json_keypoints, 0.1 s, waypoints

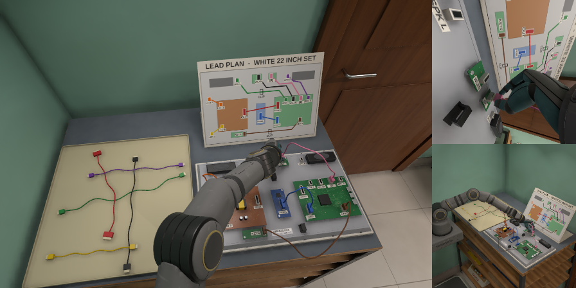R 618 -367 906, 2 -64 -77, 100 -4 6, 5, tips 11 27 103, 13 51 105, 6 38 52. Base. Camera 188 -99 1601, 58 -7 -81, -12 -99 0
{"arm": {"points": [615.4, -289.9, 997.8, 605.3, -366.4, 905.1, 630.0, -367.4, 906.5], "thumb": [11.4, 27.0, 103.5], "index": [13.0, 51.1, 105.2], "middle": [5.7, 37.5, 52.4]}, "base": [0.0, 0.0, 0.000]}

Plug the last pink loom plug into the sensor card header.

{"arm": {"points": [614.3, -291.5, 993.0, 606.0, -367.4, 900.0, 625.9, -368.1, 900.9], "thumb": [16.9, 49.1, 94.4], "index": [17.9, 27.3, 94.3], "middle": [5.6, 37.6, 53.3]}, "base": [-0.1, 0.9, 0.000]}
